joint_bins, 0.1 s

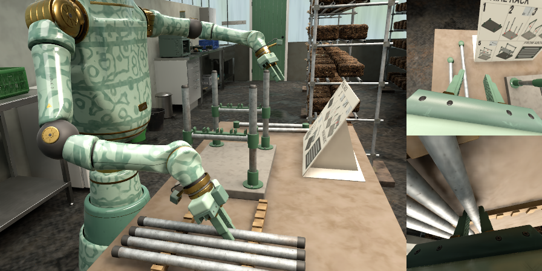R joints 15 29 -21 83 39 -63 35, 513 -331 26, 53 0 -85, 1 100 0, 21. L joints 80 73 -88 72 -90 51 -37, 560 537 265, 56 -15 -81, -26 -97 0, 44. Torso joints 404. Base. Camera 662 -987 483, -28 91 -30, 96 28 -4

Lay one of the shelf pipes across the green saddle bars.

127 133 129 138 136 120 128 1 128 128 128 128 128 128 128 103 128 128 128 128
